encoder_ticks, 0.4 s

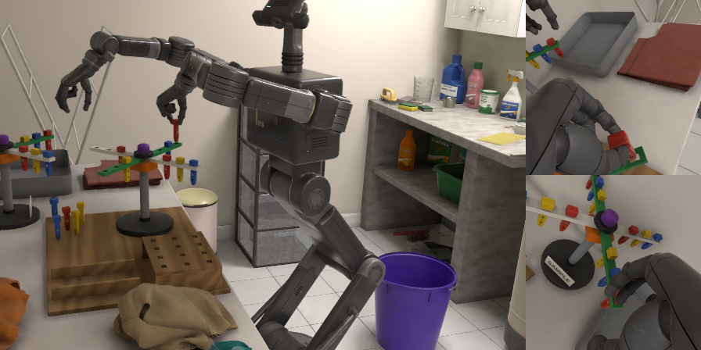R joints 131 68 -121 89 92 -62 20, 528 -435 1124, 0 0 -100, 100 0 0, 44, tips 15 18 124, 24 76 126, 6 76 125, -10 40 66, -22 39 60. L joints 107 0 -86 105 82 -57 64, 281 -219 1107, -21 -16 -96, -59 80 0, 3, tips 15 -34 124, 16 -59 126, 7 -45 63, -11 -43 56, -22 -42 51. Torso joints 317. Base. Camera 1043 1523 1542, -51 -81 -30, -85 52 4
3539,2819,675,3055,3095,1345,2273,44,15,18,124,24,76,126,6,76,125,-10,40,66,-22,39,60,3268,2051,1068,3245,2979,1401,2781,3,15,-34,124,16,-59,126,7,-45,63,-11,-43,56,-22,-42,51,317,0,0,2048

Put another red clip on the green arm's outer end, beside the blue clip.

3538,2819,675,3055,3094,1346,2273,44,15,17,125,24,77,126,6,77,125,-10,40,66,-21,39,59,3252,2048,1037,3258,2940,1420,2806,0,17,-51,118,19,-42,119,7,-45,63,-10,-43,56,-21,-41,52,318,0,0,2048
